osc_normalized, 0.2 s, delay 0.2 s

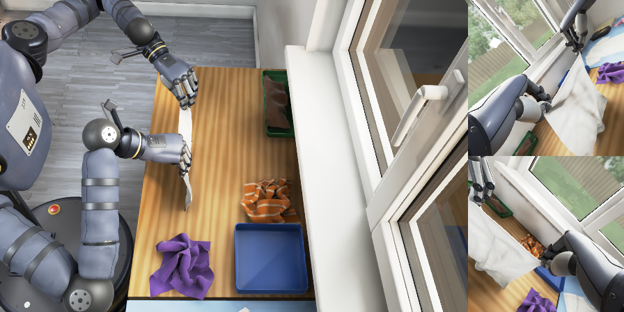R 490 -76 1008, 25 7 -97, 93 26 26, 0, tips 13 47 123, 21 51 126, 2 49 126, -13 47 122, -28 49 110. L 488 126 997, 33 -33 -88, -63 62 -47, 0, tips 12 -48 121, 22 -52 125, 5 -55 126, -12 -44 120, -28 -49 110. Base. Camera 577 -668 1846, 4 59 -80, 100 0 5

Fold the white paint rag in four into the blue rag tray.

[0.072, 0.001, -0.048, 0.000, 0.000, 0.000, 1.00, 0.000, 0.000, 0.000, 0.000, 0.000, 0.000, 0.000, 0.000, 0.000, 0.000, 0.000, 0.000, 0.000, 0.000, 0.000, 0.074, 0.001, -0.043, 0.000, 0.000, 0.000, 1.00, 0.000, 0.000, 0.000, 0.000, 0.000, 0.000, 0.000, 0.000, 0.000, 0.000, 0.000, 0.000, 0.000, 0.000, 0.000, 0.000, 0.000, 0.000]
